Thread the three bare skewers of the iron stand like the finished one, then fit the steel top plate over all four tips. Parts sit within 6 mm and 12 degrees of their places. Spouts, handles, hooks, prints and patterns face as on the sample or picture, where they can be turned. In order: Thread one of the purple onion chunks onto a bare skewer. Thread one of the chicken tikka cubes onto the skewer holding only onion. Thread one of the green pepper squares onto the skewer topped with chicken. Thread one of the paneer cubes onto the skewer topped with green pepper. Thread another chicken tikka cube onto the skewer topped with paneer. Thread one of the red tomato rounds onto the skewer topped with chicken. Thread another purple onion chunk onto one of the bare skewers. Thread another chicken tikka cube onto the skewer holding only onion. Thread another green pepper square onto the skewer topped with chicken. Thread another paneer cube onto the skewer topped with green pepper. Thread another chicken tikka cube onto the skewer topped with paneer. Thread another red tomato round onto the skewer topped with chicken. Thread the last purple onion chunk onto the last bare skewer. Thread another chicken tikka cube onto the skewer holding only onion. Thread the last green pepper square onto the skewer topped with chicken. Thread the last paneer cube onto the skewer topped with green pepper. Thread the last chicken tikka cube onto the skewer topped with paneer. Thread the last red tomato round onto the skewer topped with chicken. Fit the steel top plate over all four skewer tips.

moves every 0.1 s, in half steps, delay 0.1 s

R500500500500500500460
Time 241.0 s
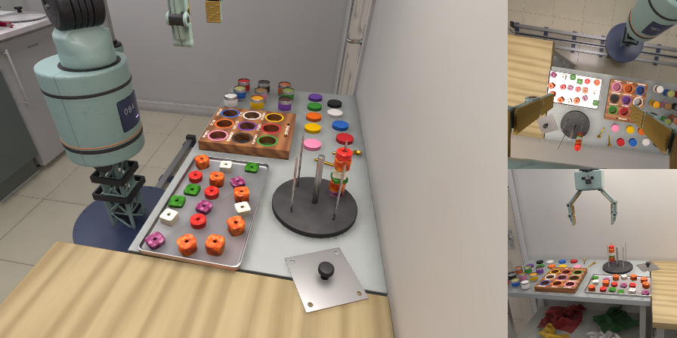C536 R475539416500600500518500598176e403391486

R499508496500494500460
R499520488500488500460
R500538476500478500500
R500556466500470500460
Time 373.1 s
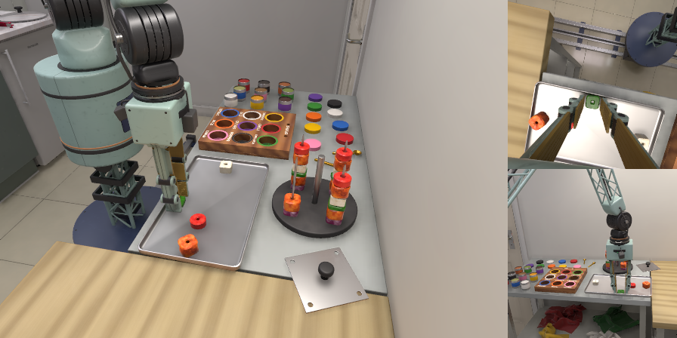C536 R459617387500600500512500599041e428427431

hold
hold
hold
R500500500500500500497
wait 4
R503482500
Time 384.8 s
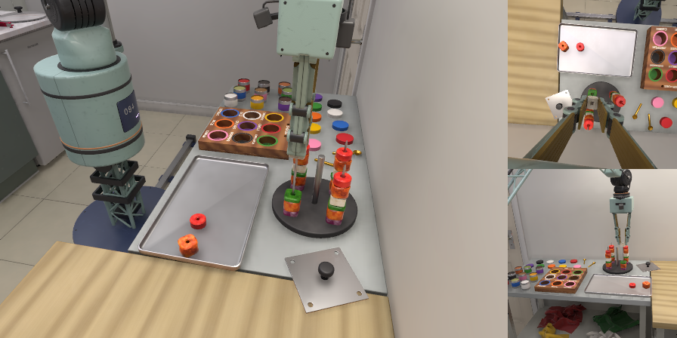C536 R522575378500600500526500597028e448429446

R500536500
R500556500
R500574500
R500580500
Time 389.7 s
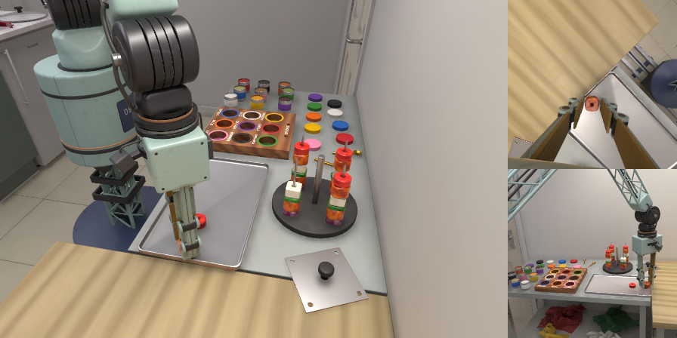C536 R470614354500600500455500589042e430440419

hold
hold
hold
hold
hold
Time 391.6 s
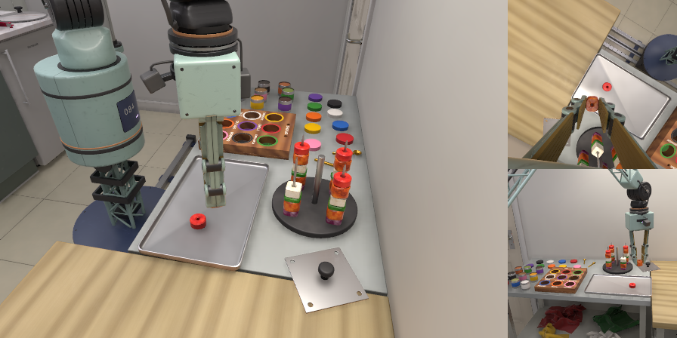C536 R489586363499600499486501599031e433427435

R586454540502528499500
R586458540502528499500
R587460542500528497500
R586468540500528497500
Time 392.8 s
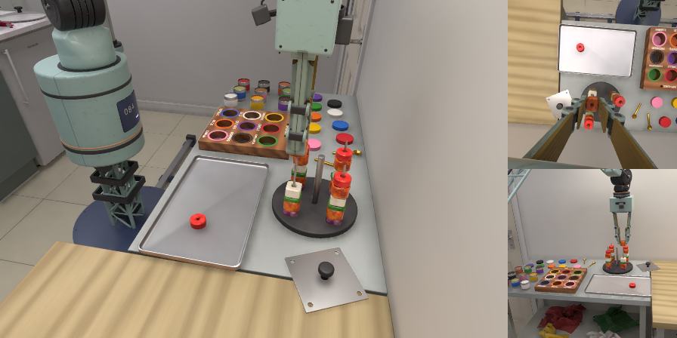C536 R522574378500600500526500597031e447428447

hold
R500508500
R500518500
R500526500
R500528500
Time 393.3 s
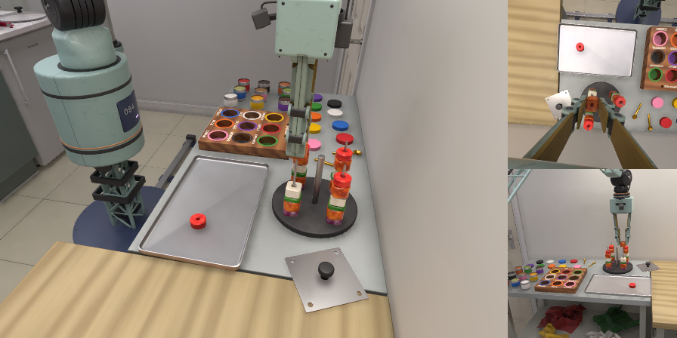C536 R522576378500600500526500597031e448430446

R500544500
R500566500
R500576500
R500566500
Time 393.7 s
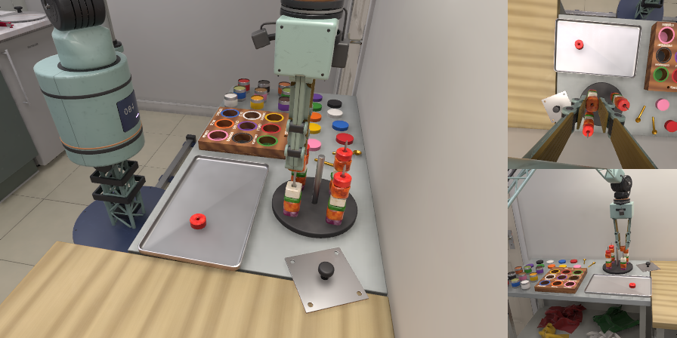C536 R522586378500600500526500597031e451434443

R500544500
R500528500
hold
hold
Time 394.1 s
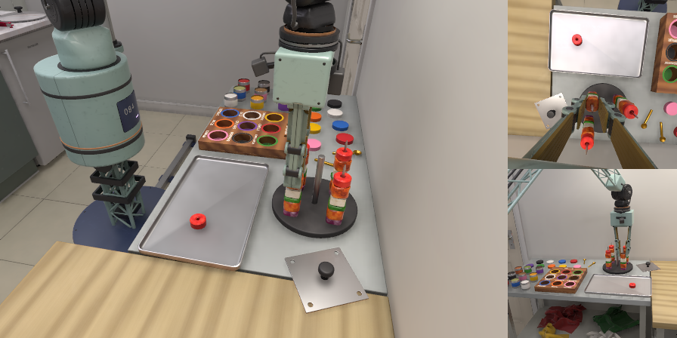C536 R522593378500600500526500597031e453437441

hold
R500506500500500500511
hold
hold
hold
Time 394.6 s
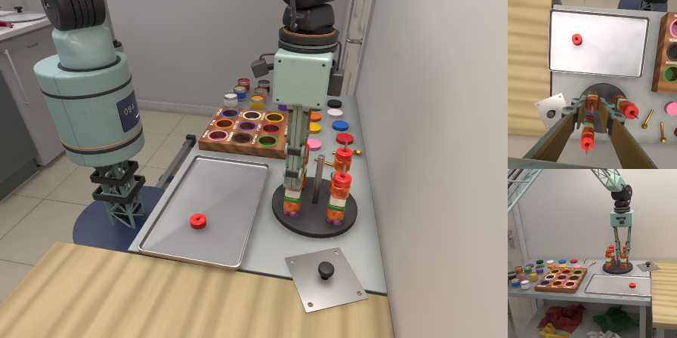C536 R522593378500600500526500597034e453437441

hold
hold
R500488500
R498468501
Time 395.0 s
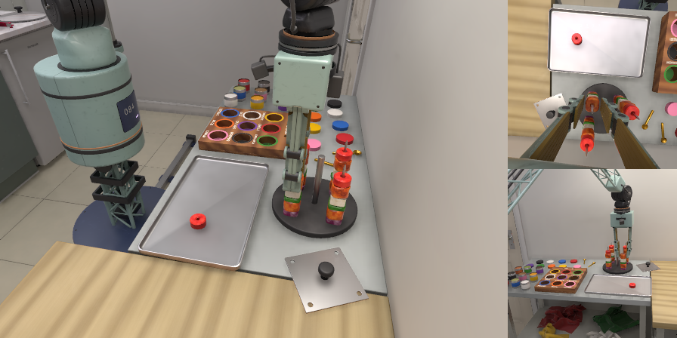C536 R522593378500600500526500597042e453437442

R498450501
R497444500
R478458496
R448480492
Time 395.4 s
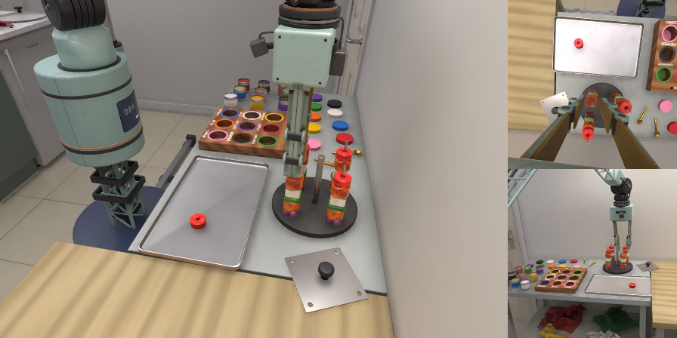C536 R521584378501600500526500597042e450432444

R422506489
R406522485
R399530485
R399536485
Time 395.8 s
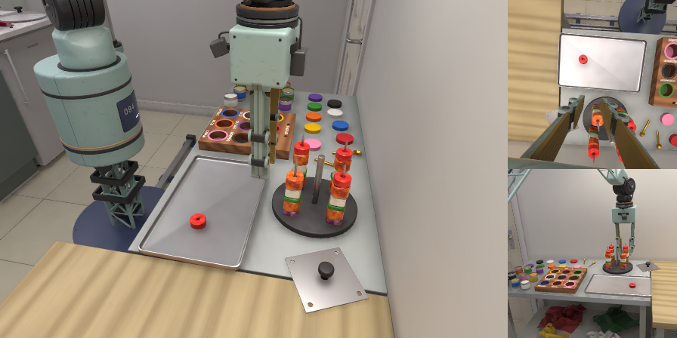C536 R501587375501600500526500597042e439426442

R402542485
R405548486
R413556487
R425562491
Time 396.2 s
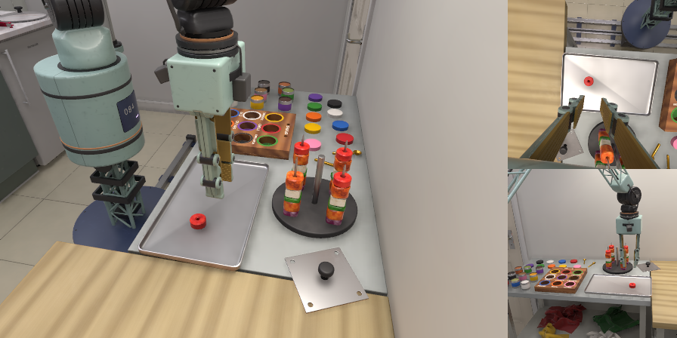C536 R483595372502600500526500597042e432425438

R448560492
R471548496
R487530499
R497518500
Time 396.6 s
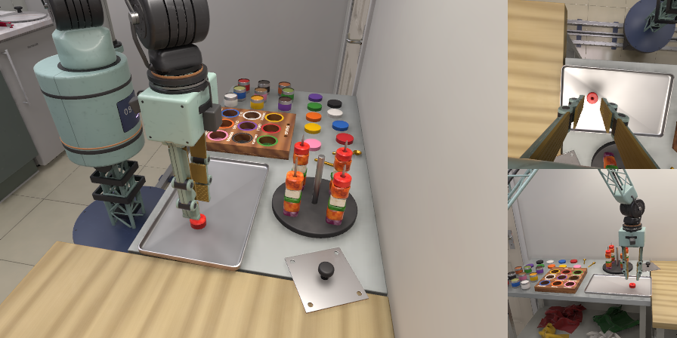C536 R473607371501600500526499597042e430430430

R500508500
hold
hold
R500518500
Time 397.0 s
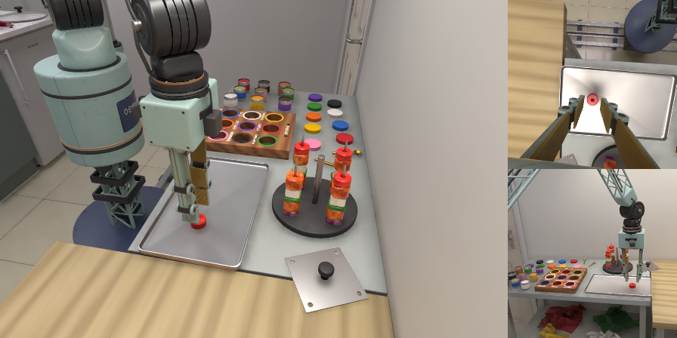C536 R473608371500600500526500597042e431430430

R500536500
R500538500
R500524500
R500510500
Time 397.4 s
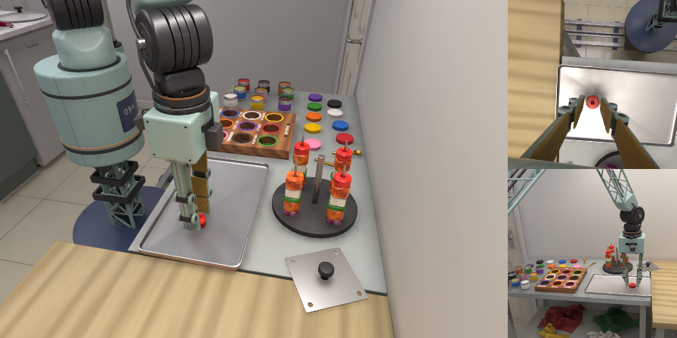C536 R473615371500600500526500597042e433434427

hold
hold
R500500500500500500484
hold
hold
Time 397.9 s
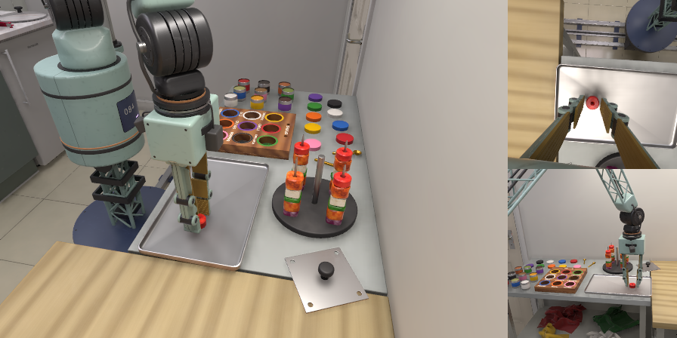C536 R473615371500600500526500597042e433435426

hold
hold
hold
R503482500
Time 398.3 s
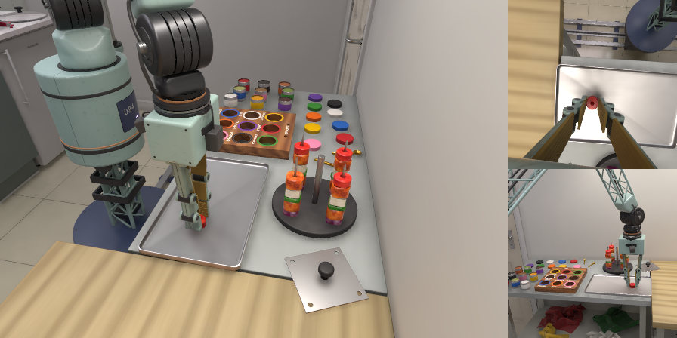C536 R473615371500600500526500597028e433435426

R510460500
R532438504
R557428509
R577426512
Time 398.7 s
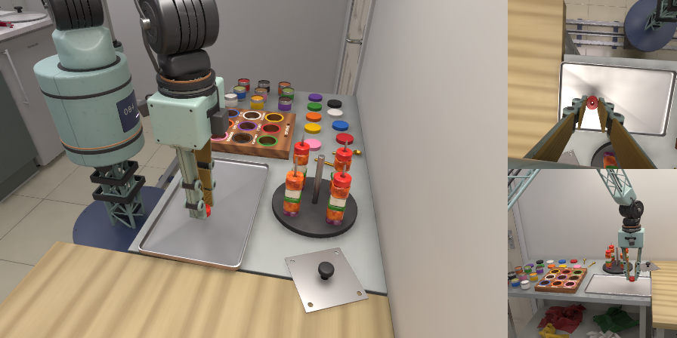C536 R480604372501600500526500597028e433429433

R581426512
R586430511
R586430511
R587432513
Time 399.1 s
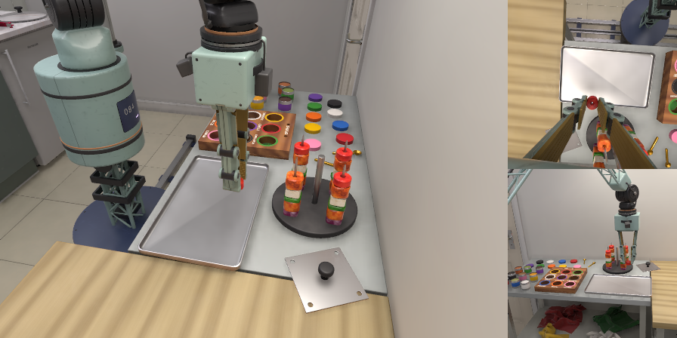C536 R497588374500600500526500597028e438426441

R590436513
R588442512
R583450511
R566470508
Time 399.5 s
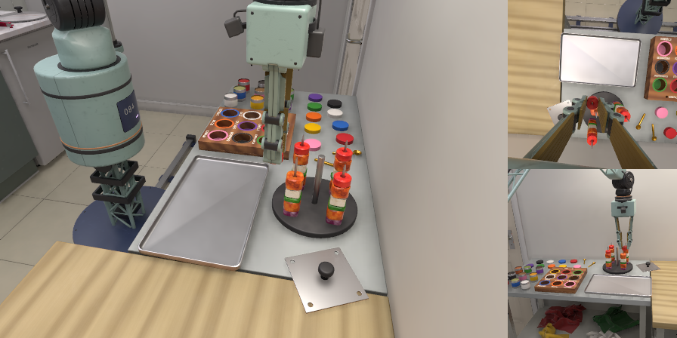C536 R514576377499600500526500597028e443426445

R546490507
R524504503
R510508500
R502506499
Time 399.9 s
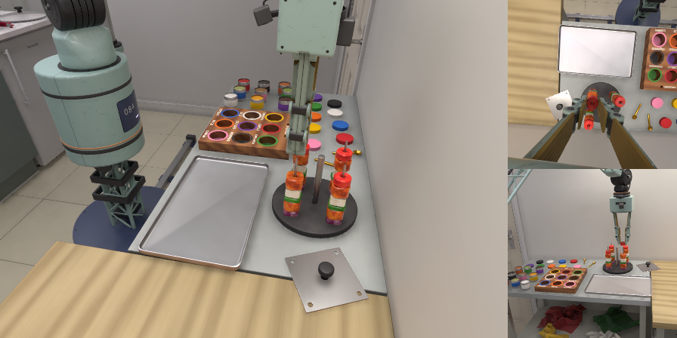C536 R522574378499600500526500597028e448429447

hold
hold
hold
R500510500
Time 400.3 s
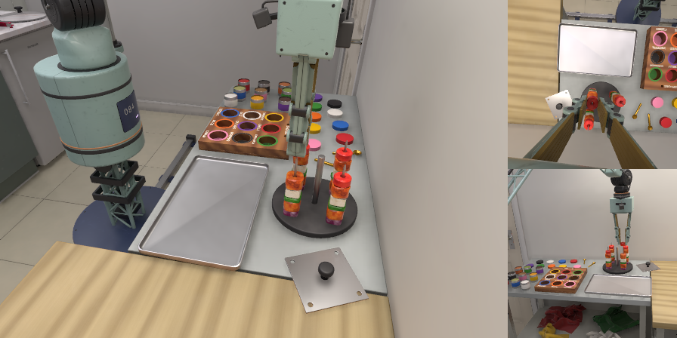C536 R522575378500600500526500597028e448429446

R501520502
R503528500
R502530499
R500540500
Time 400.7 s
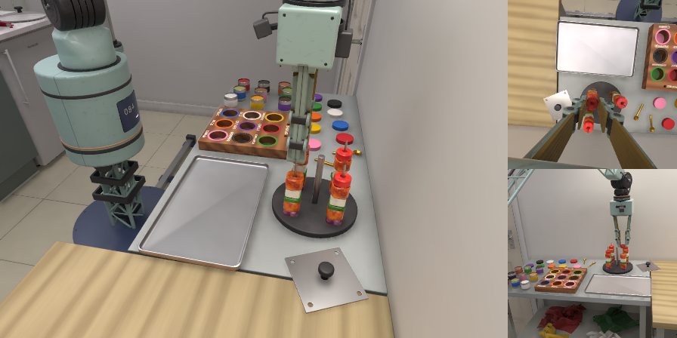C536 R523579378500600500526500597028e449431445

R500552500
R500544500
R498526501
R498510501
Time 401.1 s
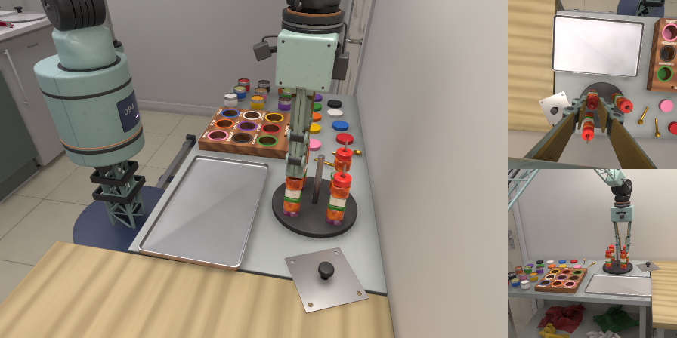C536 R523587378500600500526500597028e451434443

hold
hold
R500502500
R500502500500500500513
hold
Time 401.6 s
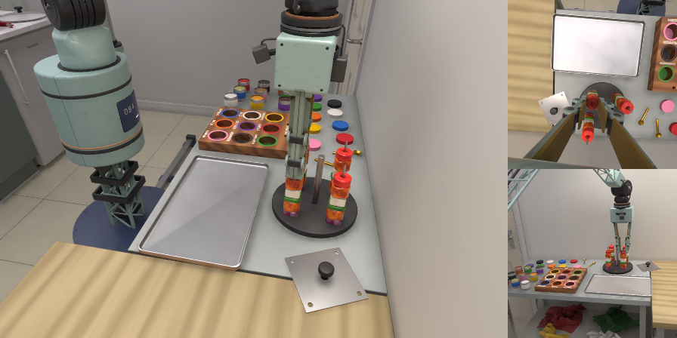C536 R522588378500600500526500597028e451434443

hold
hold
R500496500
R500478500500498500500
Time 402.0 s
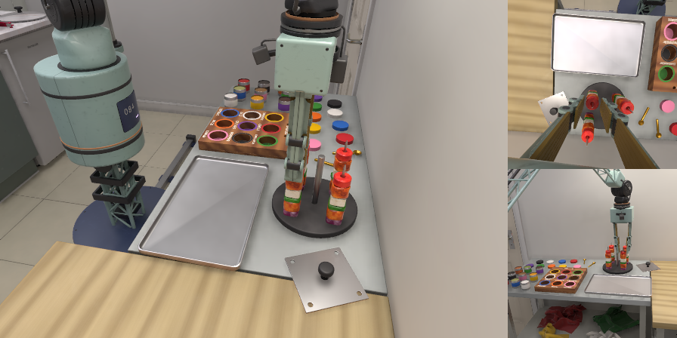C536 R522588378500600500526500597041e451434443

R500456497500494500500
R506440484500488500500
R512446465501482502500
R519478436501478502500
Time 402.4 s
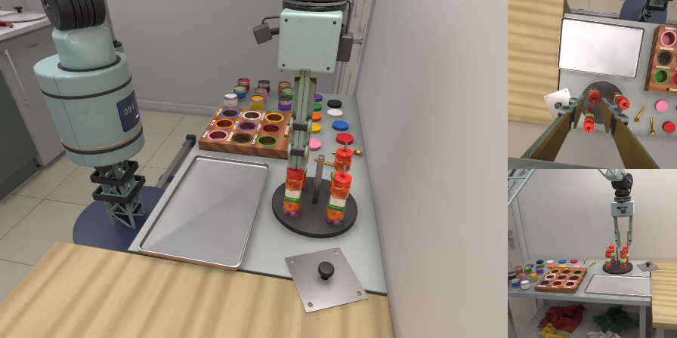C536 R524577375500600500517500598041e449432444

R525512414500476500500
R527544406500476500500
R526560408500476500500
R525572414499476498500
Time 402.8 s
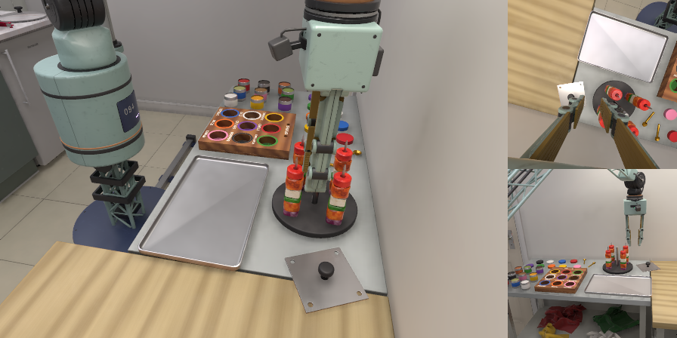C536 R529583356499600502499498600041e455448431

R524582420496476498500
R519588433496478498500
R517588447496478498500
R510570466495480496500
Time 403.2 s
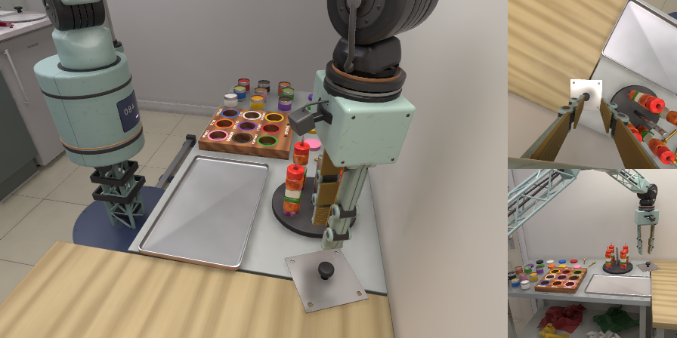C536 R533598343498600502485498599041e460463421

R506550481495486496500
R501530492496492498500
R500518497
hold
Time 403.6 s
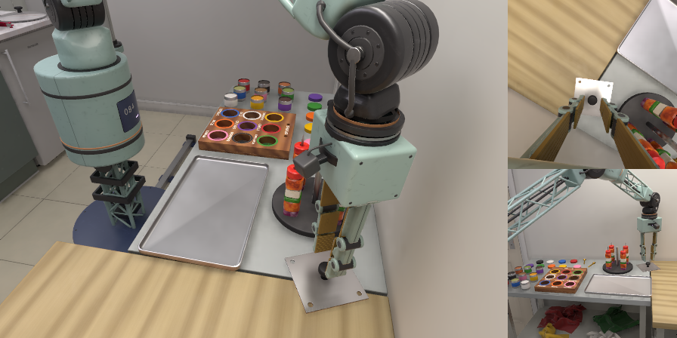C536 R534607339499600501475499597041e462472417

hold
R500502500499500498500
hold
hold
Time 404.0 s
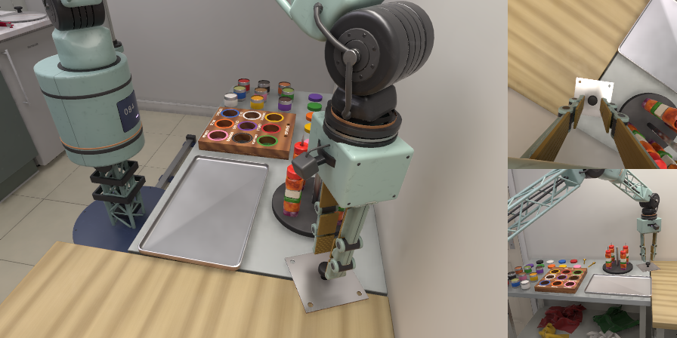C536 R534608340500600500475500597041e462471417

R500516500
R499532498
R499542498
R500538500
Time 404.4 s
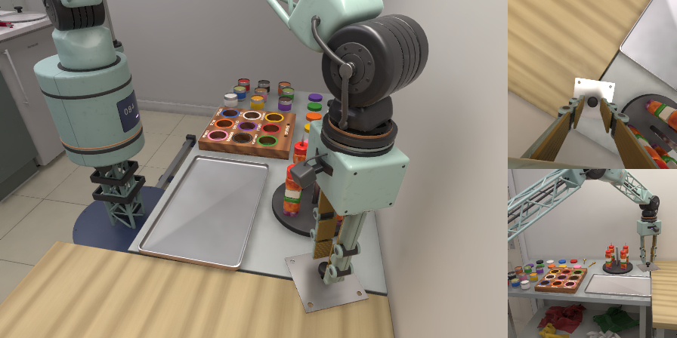C536 R534613339500600500475500597041e463474416

R501526502
R500516500
hold
hold
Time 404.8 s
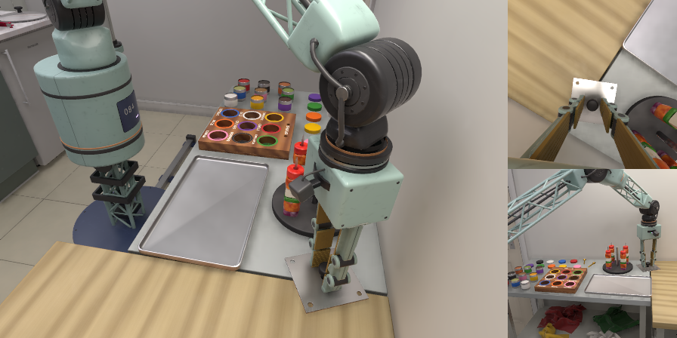C536 R534617340500600500475500597041e464476416

hold
R500500500500500500478
hold
hold
hold
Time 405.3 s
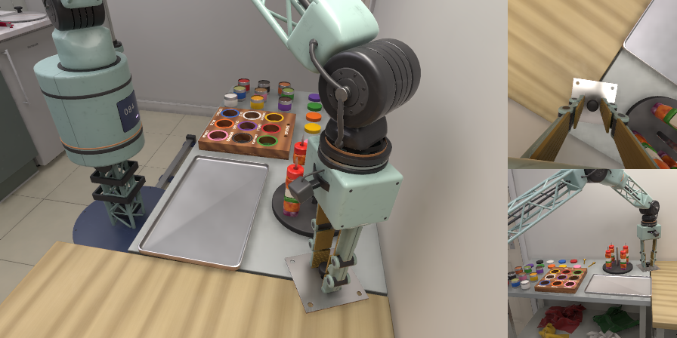C536 R534617339500600500475500597031e464476416

hold
hold
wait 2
R500478500500500500490
R500454500
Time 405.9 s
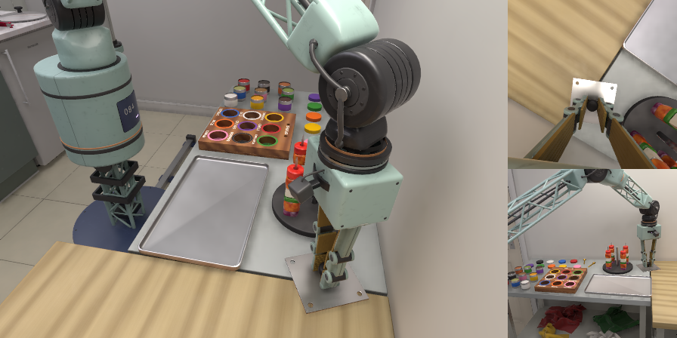C536 R534617339500600500475500597026e464476415

R501420504500506500500
R501400509500510500500
R501390519501516502500
R501392529501520502500
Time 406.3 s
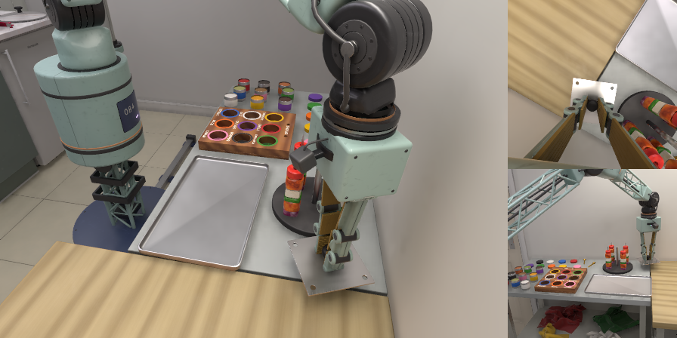C536 R534603340501600500479501598026e461468419

R503404542501520502500
R502412559501520502500
R505426577501522502500
R504442590501522502500
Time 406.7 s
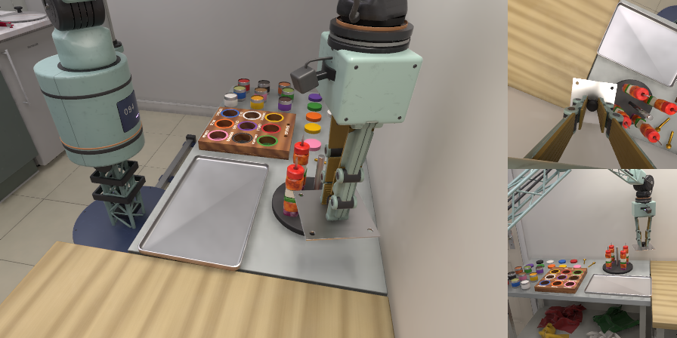C536 R535580351501600499496501600026e457449431

R504460600503522500500
R504474604504522502500
R505492601504522502500
R504504593504520502500
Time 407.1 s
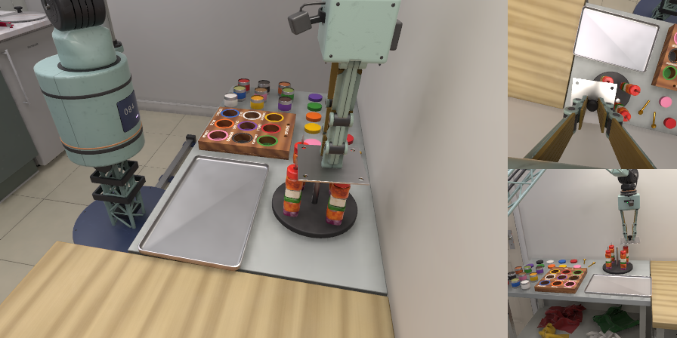C536 R535572370501600498511502599026e455438442

R500510570504516502500
R501510543503512500500
R500510522504508499500
R501508509
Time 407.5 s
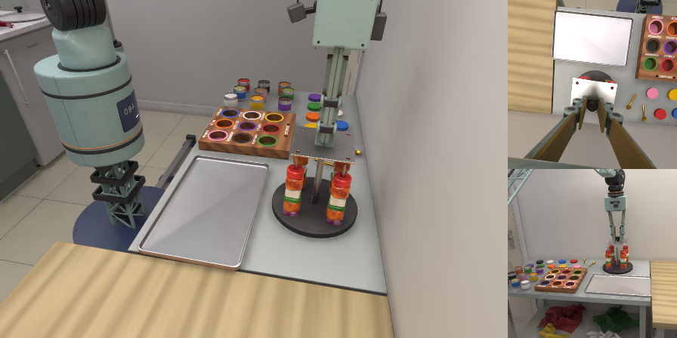C536 R536574386500600499524501597026e455432451

hold
hold
R500498500
hold
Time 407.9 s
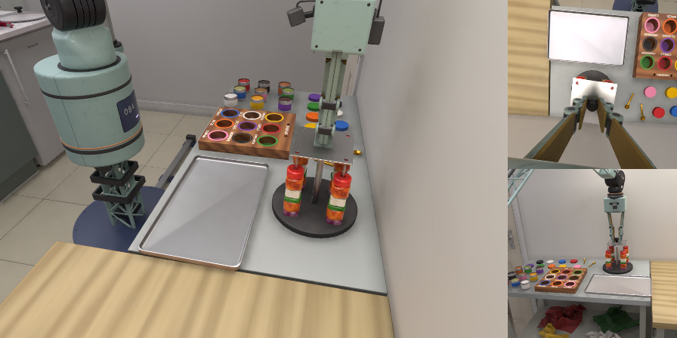C536 R536575386500600500525500597026e455432450

R500500500
R500502500
R500508500
R500510500
R500512500
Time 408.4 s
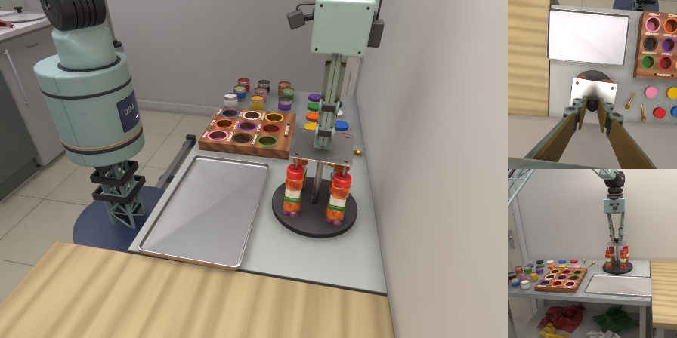C536 R536577386500600500525500597026e456433450

R498512501
R498514501
R500512500
R500512500
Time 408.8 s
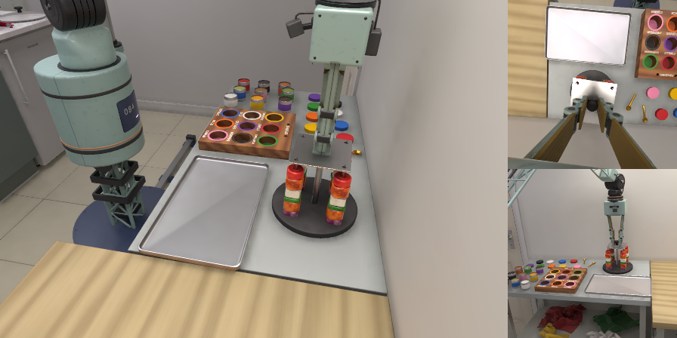C536 R536580386500600500525500597026e456434449

R500510500
R500506500
R500502500
hold
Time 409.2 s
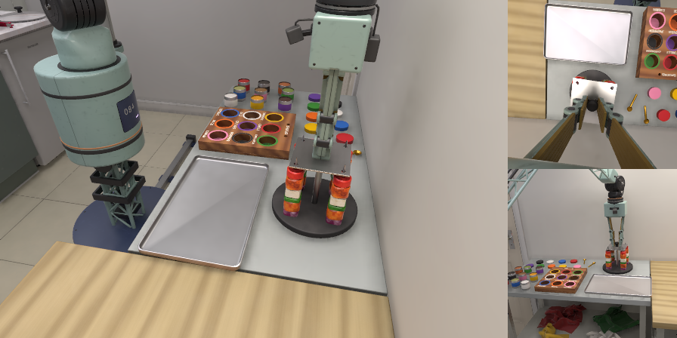C536 R536582386500600500525500597026e457435449

hold
R500502500500500500526
hold
hold
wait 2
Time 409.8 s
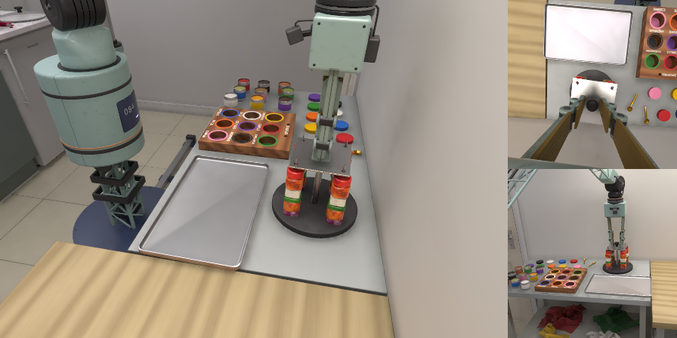C536 R536582386500600500525500597046e457435449

hold
R500490500
R500472500
R495446503
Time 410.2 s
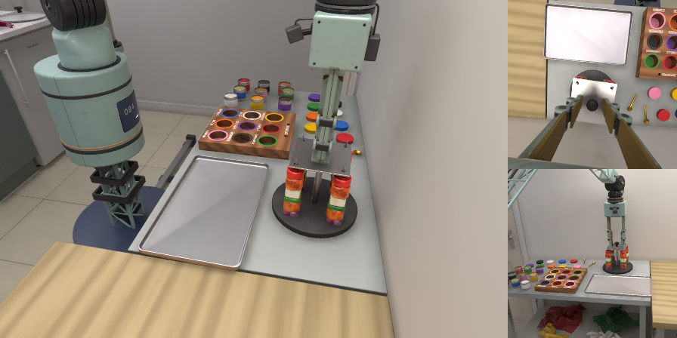C536 R536581386500600500525500597052e457435449

R488424511
R472416522
R458422534
R450438540
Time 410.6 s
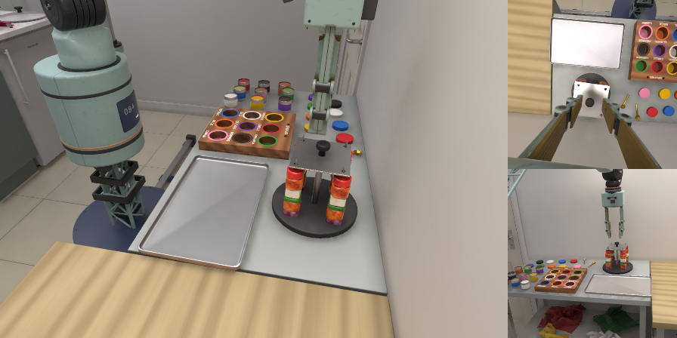C536 R532565390501600499525500597052e451427454

R451454539
R463474528502500503500
R479488515
R492496506
